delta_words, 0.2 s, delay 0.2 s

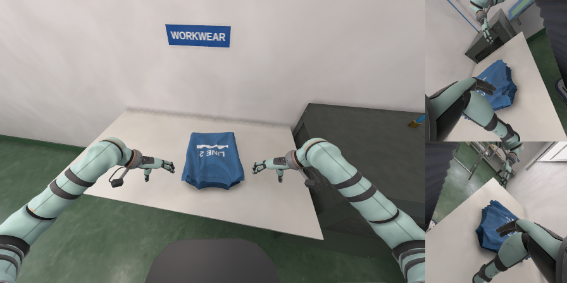R 214 496 283, 0 100 0, -92 0 40, 81, tips 13 -10 103, 18 89 104, 3 89 105. L -207 496 286, 0 100 1, -92 0 -40, 81, tips 13 11 103, 18 -89 104, 3 -89 105. Base. Head 0 45. Camera 687, 0 73 69, 100 0 0

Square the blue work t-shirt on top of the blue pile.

R right 3 up 9 near 15 cw 5t500500500i500500500m500500500 L left 4 up 9 near 15 ccw 5t500499500i500500501m500500500 B500500500 E500499
